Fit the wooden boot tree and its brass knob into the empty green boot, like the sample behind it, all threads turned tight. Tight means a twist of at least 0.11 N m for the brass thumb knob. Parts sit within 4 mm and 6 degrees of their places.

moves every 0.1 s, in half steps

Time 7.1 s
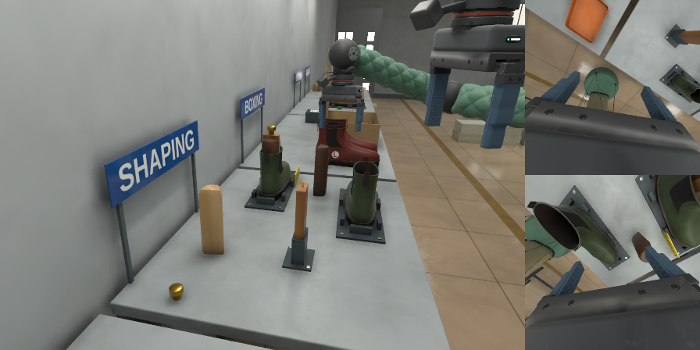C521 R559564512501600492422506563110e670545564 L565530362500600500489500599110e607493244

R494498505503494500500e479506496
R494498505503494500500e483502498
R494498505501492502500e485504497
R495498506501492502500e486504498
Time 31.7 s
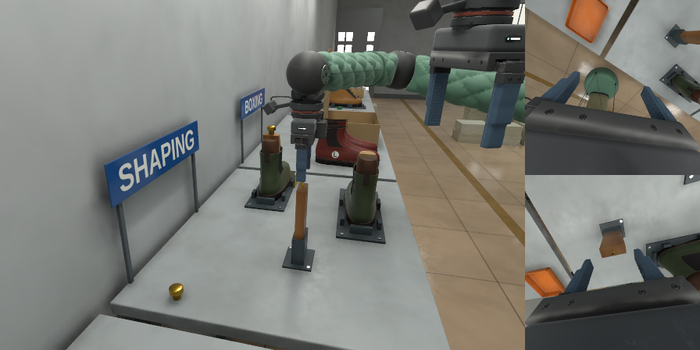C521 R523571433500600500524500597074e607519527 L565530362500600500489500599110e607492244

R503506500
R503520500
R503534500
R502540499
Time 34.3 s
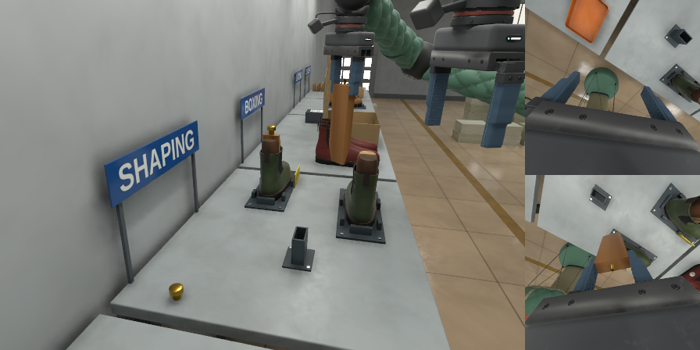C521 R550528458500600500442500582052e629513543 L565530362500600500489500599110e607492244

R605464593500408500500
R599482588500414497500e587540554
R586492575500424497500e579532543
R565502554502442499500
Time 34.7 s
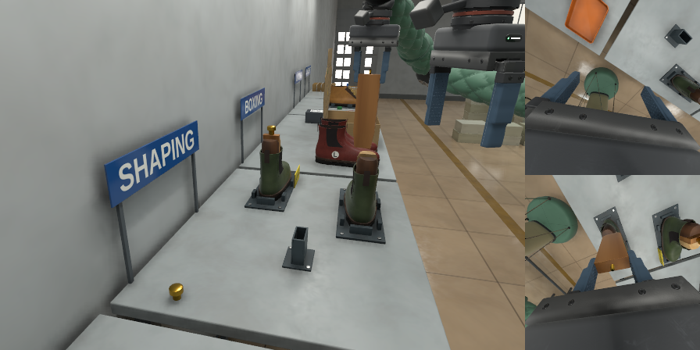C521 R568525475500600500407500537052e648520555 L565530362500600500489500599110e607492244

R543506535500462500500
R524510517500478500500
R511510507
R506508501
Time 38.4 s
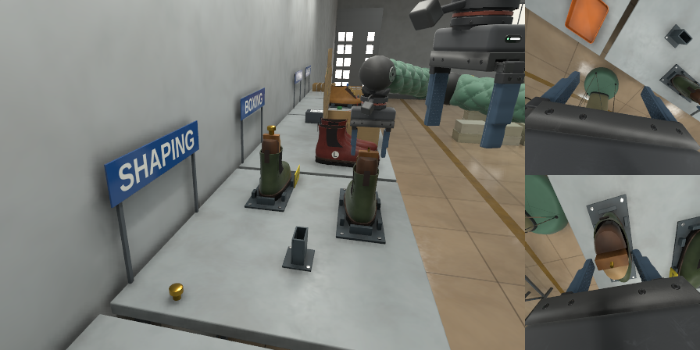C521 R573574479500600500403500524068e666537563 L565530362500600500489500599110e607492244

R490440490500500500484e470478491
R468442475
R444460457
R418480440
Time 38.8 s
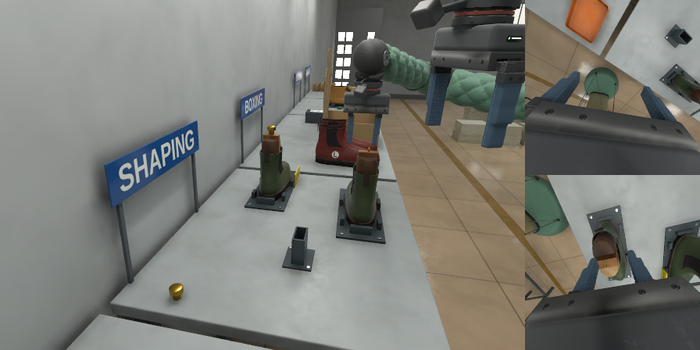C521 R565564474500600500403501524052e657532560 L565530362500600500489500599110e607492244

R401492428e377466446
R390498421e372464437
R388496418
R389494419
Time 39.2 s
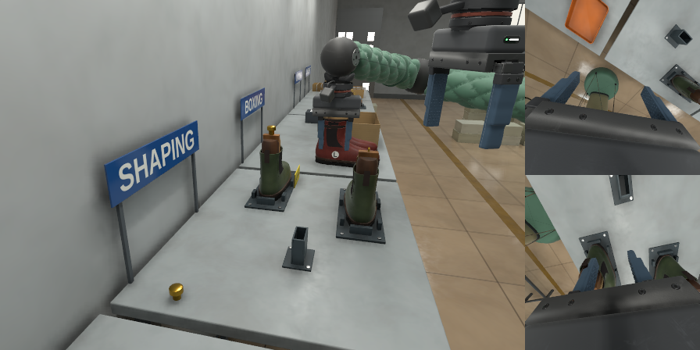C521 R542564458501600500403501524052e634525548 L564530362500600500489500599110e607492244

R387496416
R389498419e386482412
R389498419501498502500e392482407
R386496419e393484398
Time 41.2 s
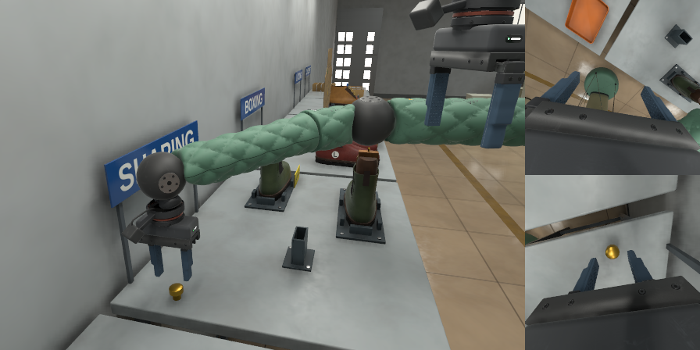C521 R454614397501600500403501524052e567543456 L565530362500600500489500599110e607492245

R504514502
R503502500
hold
hold
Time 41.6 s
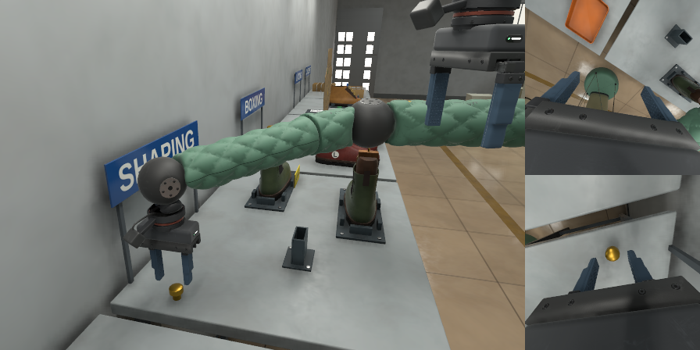C521 R455616397501600500403500523052e567545456 L565530362500600500489500599110e607492245

hold
R504502502
R504510502
R504524502
R504536499
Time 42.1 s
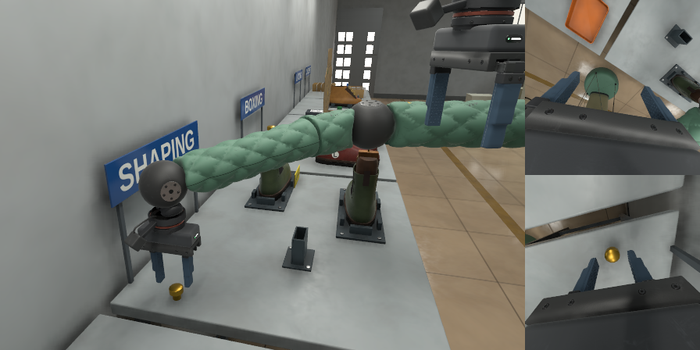C521 R455618398500600500403500524052e567546456 L565530362500600500489500599110e607492245

R504538499
R504532499500500500465
R503516500
R503508500
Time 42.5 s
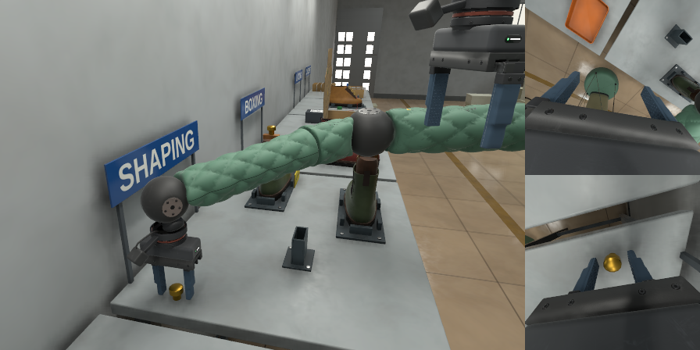C521 R455626398501600500403501524052e567550455 L565530362500600500489500599110e607492245

hold
R504498499
hold
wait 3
R503490500
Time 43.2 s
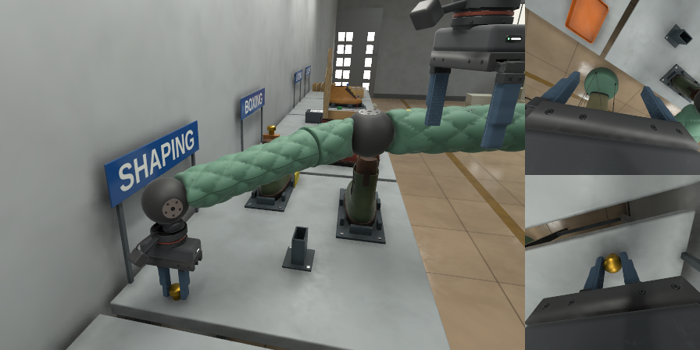C521 R455626398501600500403501524029e567550455 L565530362500600500489500599110e607492245

R503480500e495500468
R503452500e498484474
R506420501e494474479
R512386506500494500500e499458496
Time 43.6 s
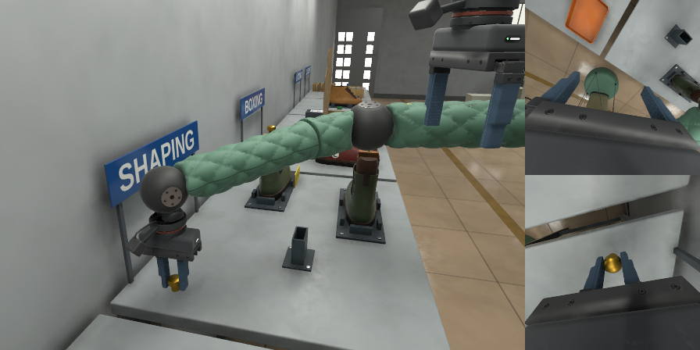C521 R455618398500600500403500524029e567545457 L564530362500600500489500599110e607492245

R525374513500488500500e502452516
R542362528500478500500e512442544
R563374542500468500500e522446571
R579386553500460500500e528458585
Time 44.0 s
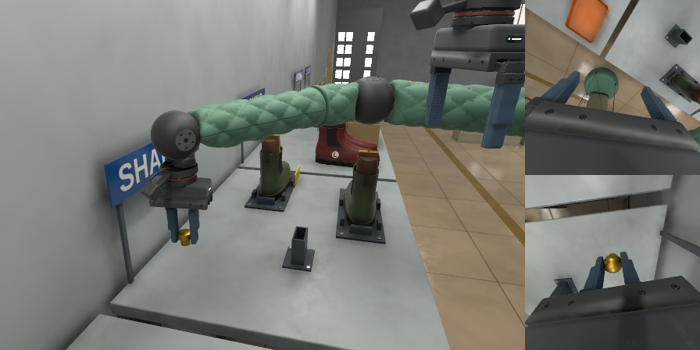C521 R463593403500600501400499509029e571532471 L565531362500600500489500599110e607492244

R584388556499456498500e534458585
R585394558499454498500e538462582
R589398560500452497500e540470578
R593402562500450497500e547472580
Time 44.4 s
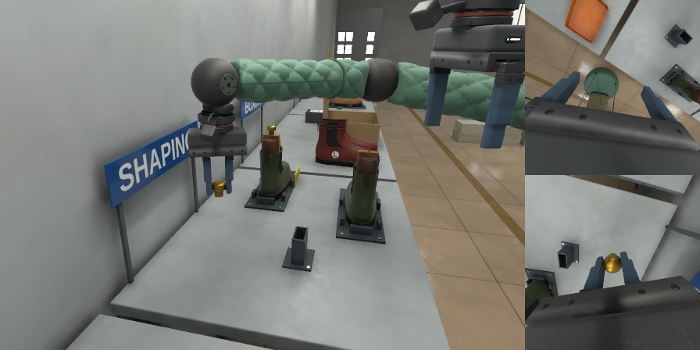C521 R480571415499600500403499477029e581522493 L565530362500600500489500599110e607492244

R600416564500448497500e550478580
R608432571500444500500e559486589
R611448574502442499500
R616470577500440497500
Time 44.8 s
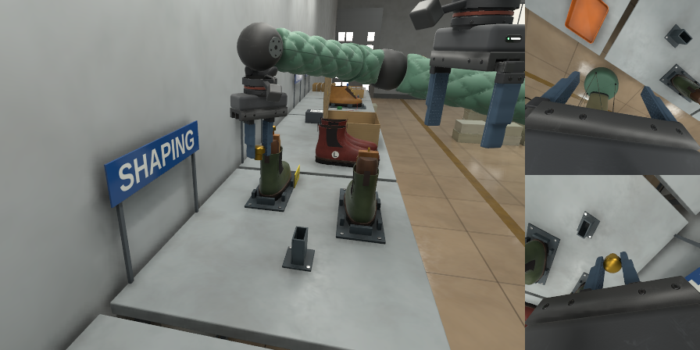C521 R501557429499600500418499442029e595518514 L565530362500600500489500599110e607492244

R617484579500438497500e576518591
R617496579499438498500e582518589
R619496578500436497500
R617498576500438497500
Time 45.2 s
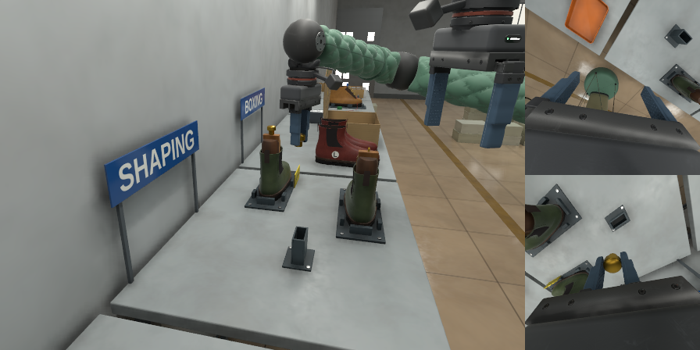C521 R524556446499600500450500413029e613521533 L565530362500600500489500599110e607492244

R617498576502438499500
R617498579500438500500e599526572
R619498578500438497500
R615496576500440497500
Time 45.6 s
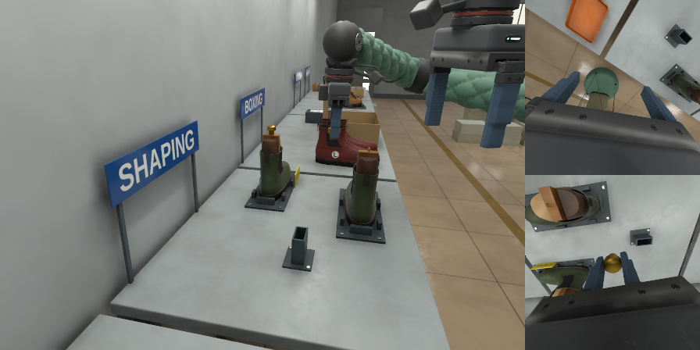C521 R547556462499600500491500400029e635526549 L565530362500600500489500599110e607492244

R611498574500440497500
R600498567499446498500
R585498553499456498500
R561502539502468499500
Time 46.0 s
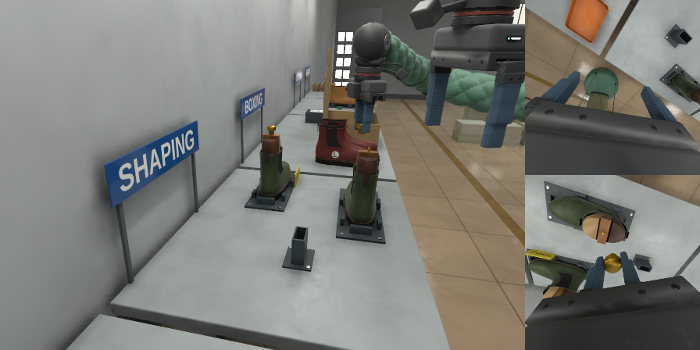C521 R567556476500600500528500404029e656532559 L565530362500600500489500599110e607492244

R540506525502478499500
R521510511500488500500
R511510504500494500500
R506506501
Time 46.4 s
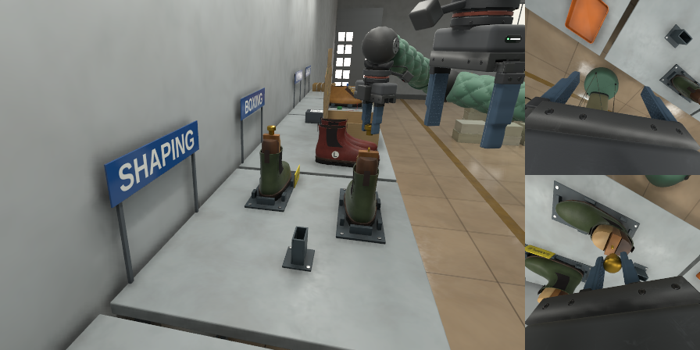C521 R573558479500600500538500408029e663534561 L565530362500600500489500599110e607492244

R503502500
R503498498
hold
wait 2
R502496499
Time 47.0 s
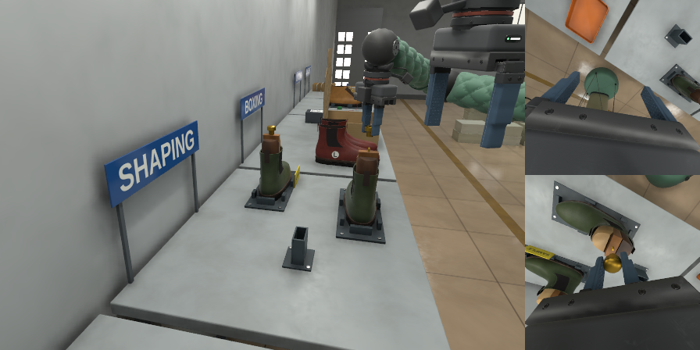C521 R573559479500600500539500408029e663535562 L565530362500600500489500599110e607492244

hold
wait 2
R505498496
R506504498
R506512498
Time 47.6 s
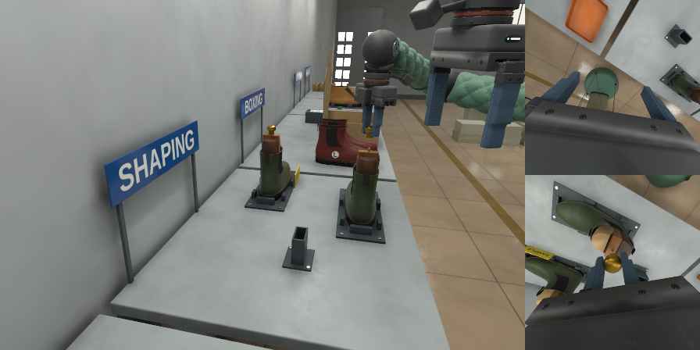C521 R573560479500600500539500408029e663535562 L565530362500600500489500599110e607492244

R504520499
R503526498
R503526498
R503520498
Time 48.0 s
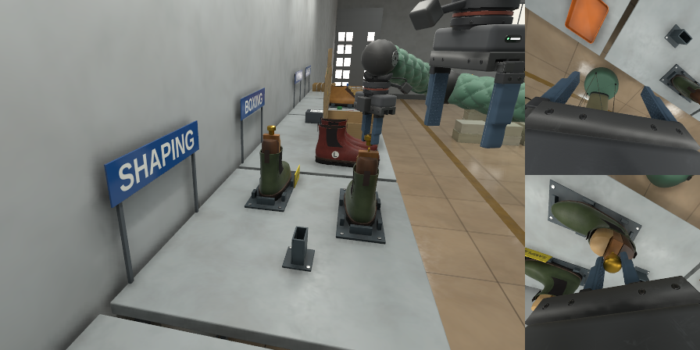C521 R573566479500600500539500408029e665536562 L565530362500600500489500599110e607492244

R503514498
R503508498
R502502499
R502498499
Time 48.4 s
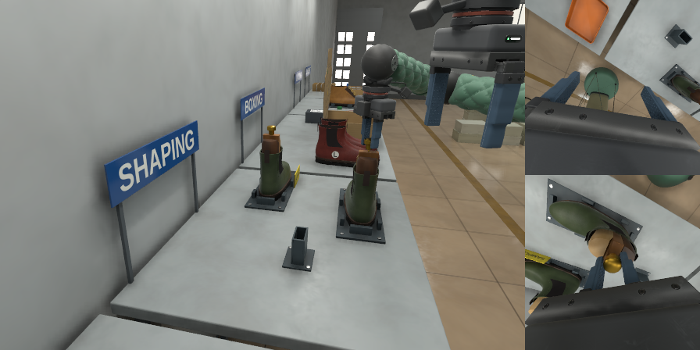C521 R573568479500600500539500408029e665536562 L565530362500600500489500599110e607492244

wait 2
R503498498
R503502498
R502504499
R502502499500504500500
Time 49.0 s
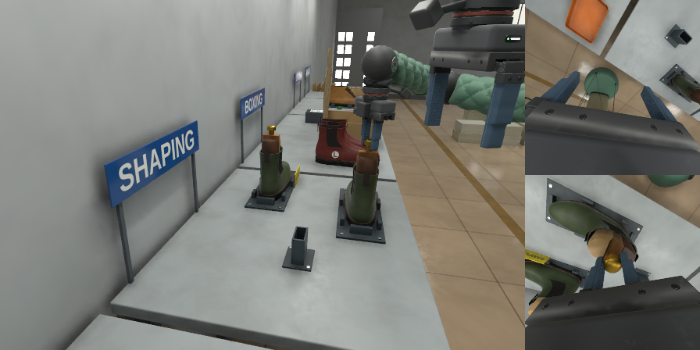C521 R573568479500600500539500408029e665537562 L565530362500600500489500599110e607492244

R502502499500524500500
R503502498500548500500
R503502498500578500500
R502502499500604500500e495496496
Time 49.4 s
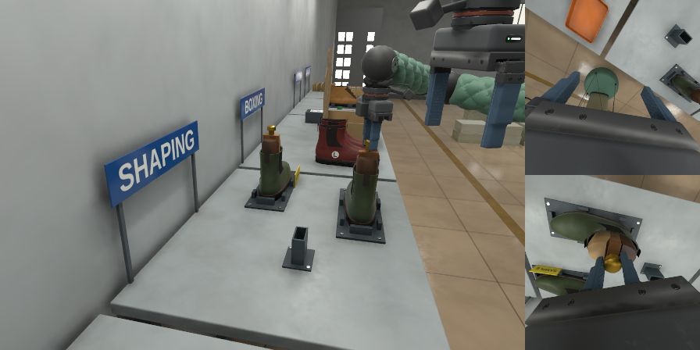C521 R574568479500600500509500400029e665537562 L565530362500600500489500599110e607492244

R500502497500618500500
R500502497500618500500
R502502496500620500500
R503502498498618501500
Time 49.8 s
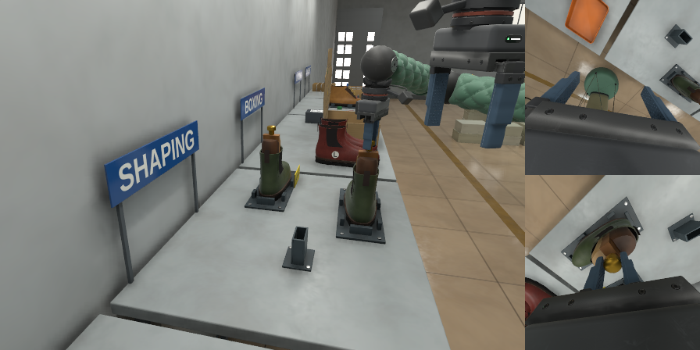C521 R573569479501600500433501426029e665536562 L565530362500600500489500599110e607492244

R503502498500618500500
R500502497500618500500
R500502497500618500500e492496496
R500502497501620502500
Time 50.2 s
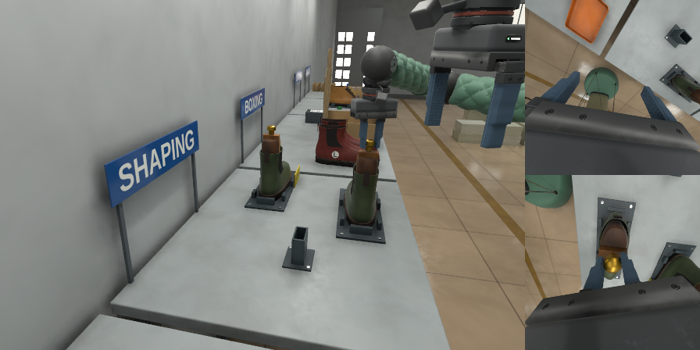C521 R573569479501600500400501500029e665536562 L565530362500600500489500599110e607492244

R502502499501620502500
R500502500501618502500
R500502500501620502500
R500502500501620502500
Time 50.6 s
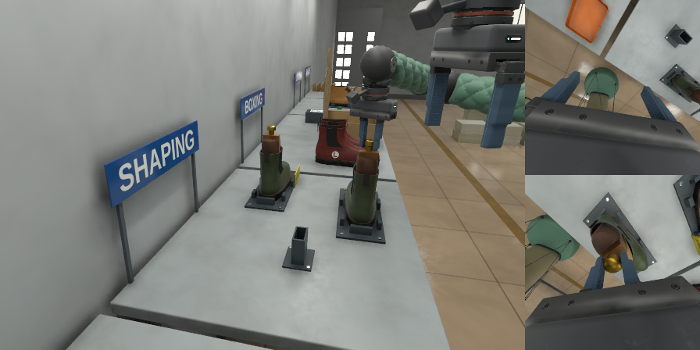C521 R573569479501600500433501574029e665536562 L565530362500600500489500599110e607492244

R502502499501620502500e495496496
R502502499501618502500
R502502499501620502500
R503500500501618502500
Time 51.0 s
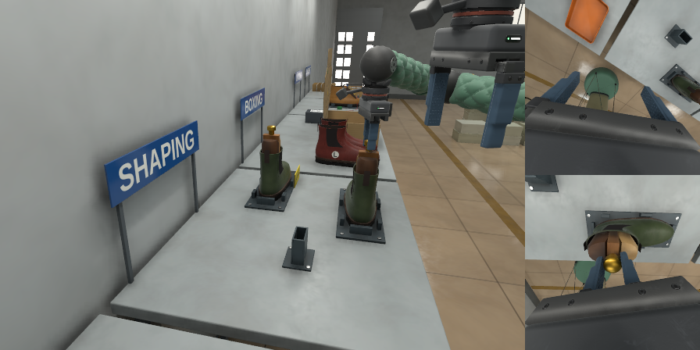C521 R573569479500600500509500600029e665536562 L565530362500600500489500599110e606492244

R503500500503620500500
R503500500502618499500
R503500500502620499500
R503500500500620500500e493496498 Le495506509
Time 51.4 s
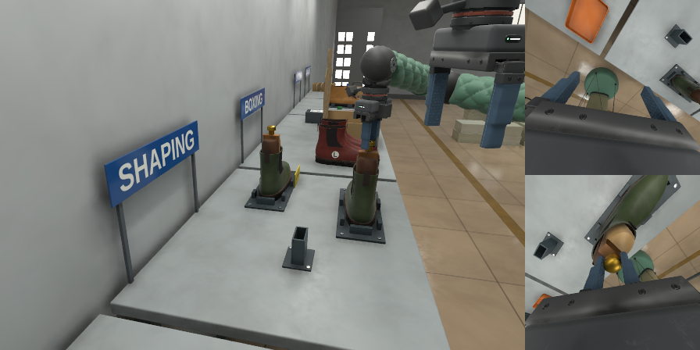C521 R573569479500600500580500560029e665536562 L565530362500600500489500599110e607492244

R503500500500618500500
R504500499502620499500
R503500498502602499500
R503500498502572499500
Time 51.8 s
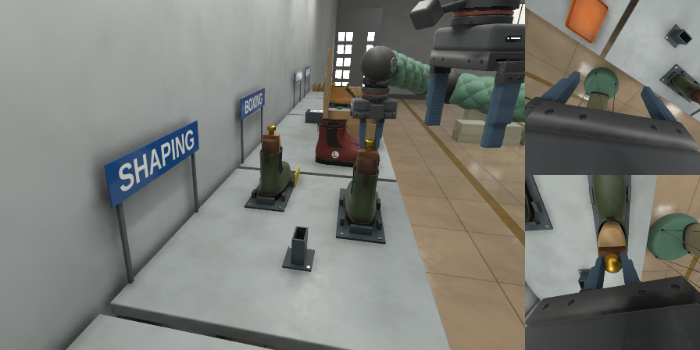C521 R573569479500600500599500487029e665536562 L565530362500600500489500599110e607492244

R503500498500538500500
hold
R504500499500504500500
hold
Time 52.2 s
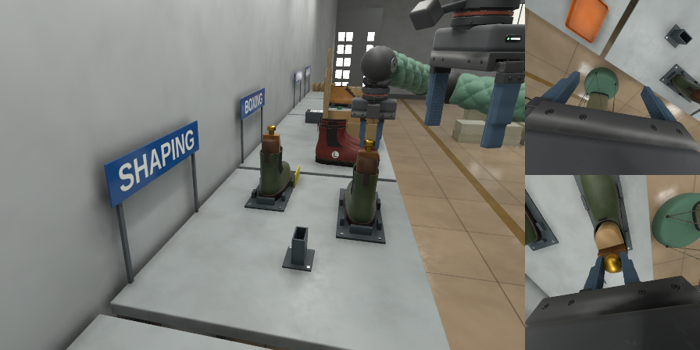C521 R573569479500600500595500470029e666536562 L565530362500600500489500599110e607492244

R502500499
R502496499500500500500
hold
hold
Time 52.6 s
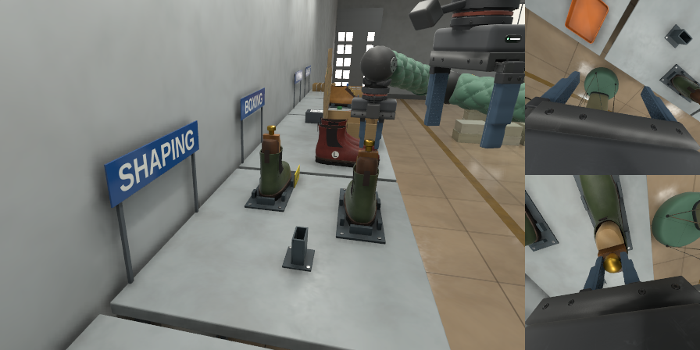C521 R573569480500600500595500470029e666536562 L565530362500600500489500599110e607492244

hold
R503496498500500500510
R503496498500500500508
hold
hold
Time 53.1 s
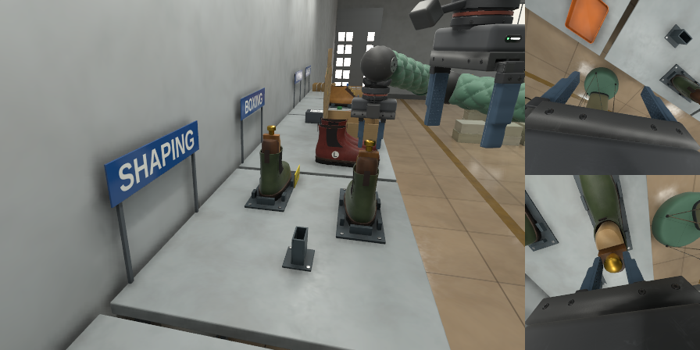C521 R573569479500600500595500470037e666536562 L565530362500600500489500599110e607492244

R503498498500496500500
R502498499500464500500
R502500499500420500500
R502500499500392500500
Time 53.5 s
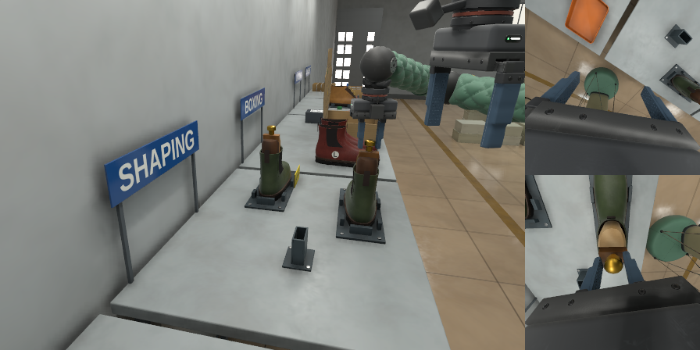C521 R573569480500600500600500505037e666536562 L565530362500600500489500599110e607492244

R503498498501386502500
R502498499501384502500
R502496499500386500500
R502496499500384500500
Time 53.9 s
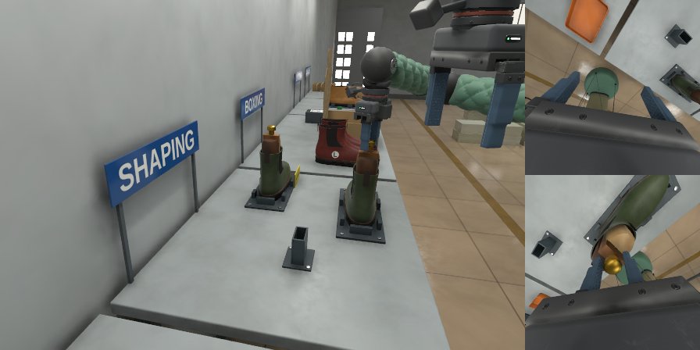C521 R573569480500600500564500576037e666537562 L565530362500600500489500599110e607492244

R502496496500386500500e492496496
R502496496500384500500
R502496499500384500500
R502498499500384500500
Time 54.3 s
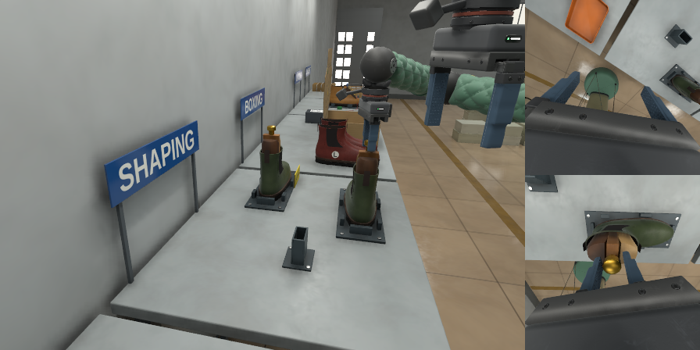C521 R573569479500600500488500599037e665537562 L565530362500600500489500599110e607492244

R502496499500384500500
R503496498500386500500
R503496498500386500500
R503498498500384500500e492496496
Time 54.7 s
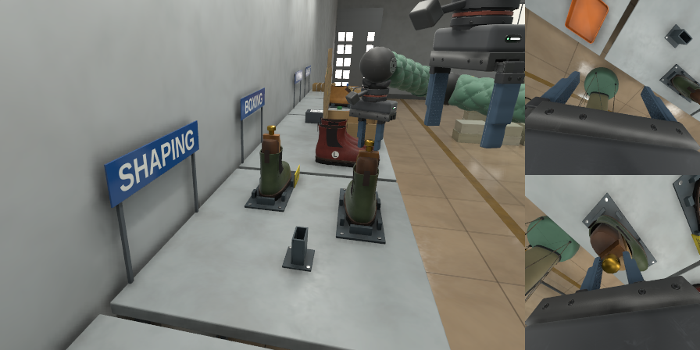C521 R573569479501600500420501560037e665537562 L565530362500600500489500599110e607492244

R500496497501386502500
R500496497501384502500
R502498499500386500500
R502496499500384500500
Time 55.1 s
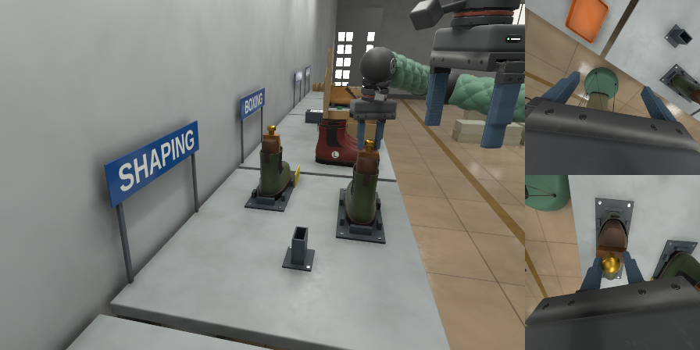C521 R573569479500600500400500494037e665537562 L565530362500600500489500599110e607492244

R502496499500382500500
R503496498500384500500
R503496498500384500500e493496498
R503496498500386500500
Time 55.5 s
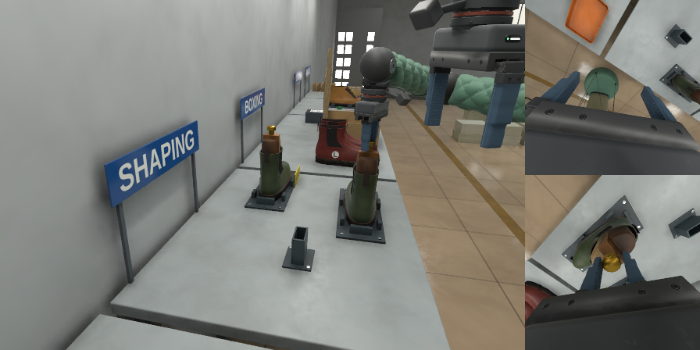C521 R573569479500600500445500416037e665537562 L565530362500600500489500599110e607492244

R502496499500386500480
R502498499500414500500
R502496499500456500500
hold
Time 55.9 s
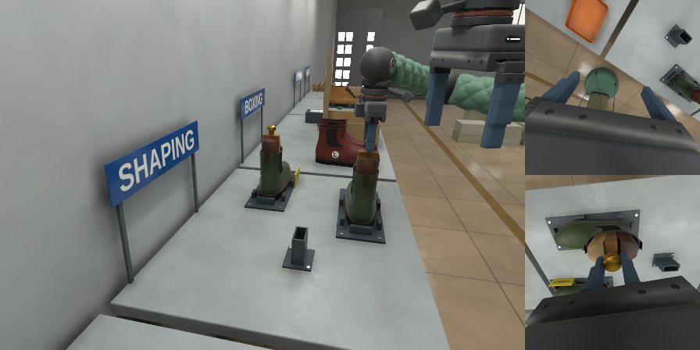C521 R573569479501600500492500400029e665537562 L565530362500600500489500599110e607492244

hold
R503496498500530500500
R503496498500572500500
R502496499501604502500
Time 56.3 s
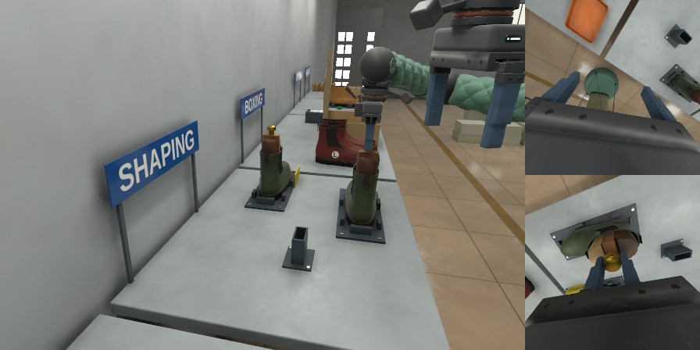C521 R573569479501600500460500408029e665537562 L565530362500600500489500599110e607492244

R502496499501612502500
R502498496500614500500e493496498 Le495506509
R502498496498614501500
R500496497498622501500
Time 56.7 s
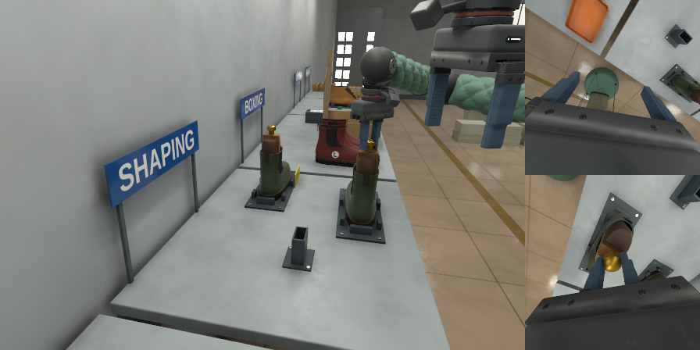C521 R573569479501600500406501465029e665537562 L565530362500600500489500599110e607492244

R500498497500622503500
R503498498501616502500
R503498498501614502500
R500498497500616500500
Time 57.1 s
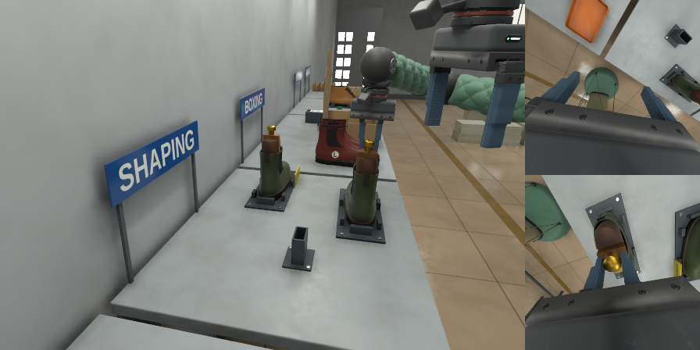C521 R573569479500600500411500545029e665537562 L565530362500600500489500599110e607492244

R500498497500614500500
R502498499501616502500e495496496
R502498499501614502500
R502498499501616502500
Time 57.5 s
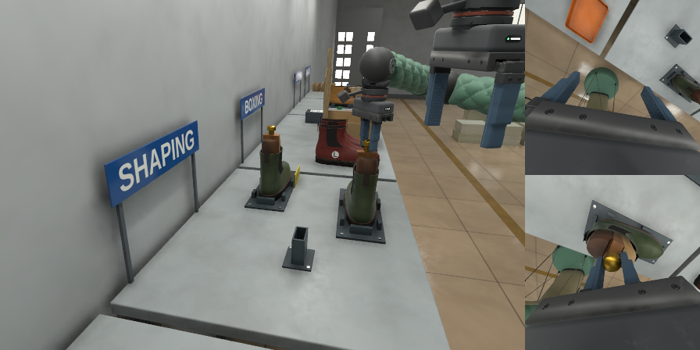C521 R573569479501600500472500596029e665537562 L565530362500600500489500599110e607492244

R502498499501614502500
R502498499501614502500
R502498499501614502500
R502498499500616500500e495496496
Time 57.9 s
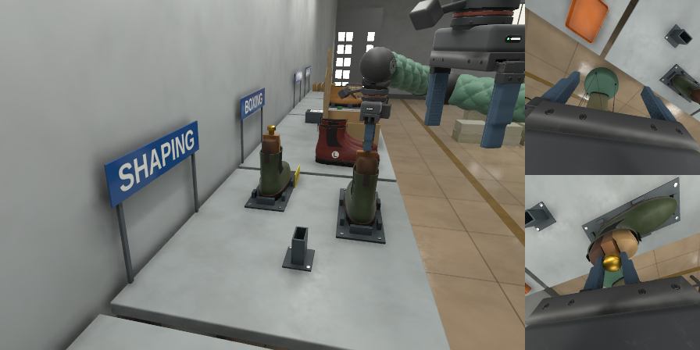C521 R573569479500600500550500587029e665537562 L565530362500600500489500599110e607492244

R502498499500616500500
R502498499500616500500
R503498498500616500500
R504498499501616502500
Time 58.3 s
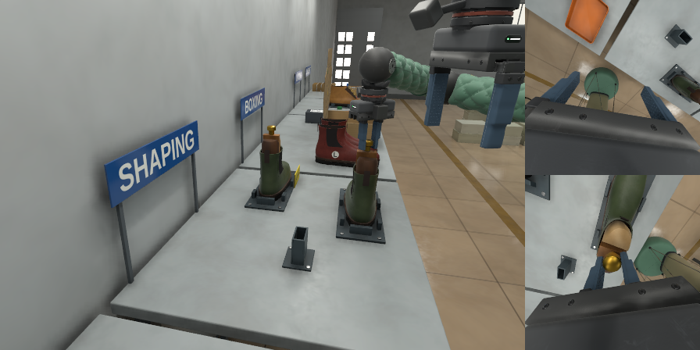C521 R573569479500600500597500524029e665537562 L565530362500600500489500599110e607492244

R504498499501616502500
R503498500500596500500
R503498500500552500500
R503498500500516500500
